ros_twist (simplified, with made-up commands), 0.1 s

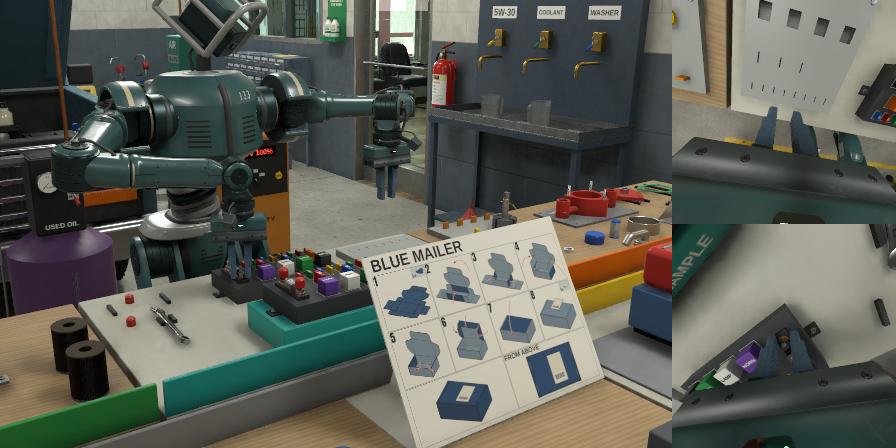R 413 -110 908, 0 0 -100, -42 -91 0, 18. L 346 320 997, 0 0 -100, -2 -100 0, 20. Base. Camera 1672 -718 1431, -79 53 -29, 56 83 0

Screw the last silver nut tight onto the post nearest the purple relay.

right_twist: {linear: {x: 0.006, y: 0.008, z: 0.002}, angular: {x: 0.00, y: 0.00, z: 2.13}}
right_gripper: {position: 0.029}
left_twist: {linear: {x: 0.000, y: 0.000, z: 0.000}, angular: {x: 0.00, y: 0.00, z: 0.00}}
left_gripper: {position: 0.020}
cmd_vel: {linear: {x: 0.000, y: 0.000}, angular: {z: 0.00}}
